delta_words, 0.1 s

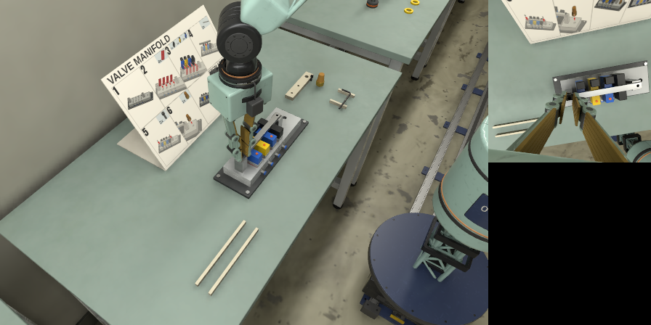R -7 737 635, 0 100 0, 79 0 62, 17. Camera 1733, 0 78 63, 100 0 0

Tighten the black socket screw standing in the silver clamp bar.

R right 0 ccw 3 close 17
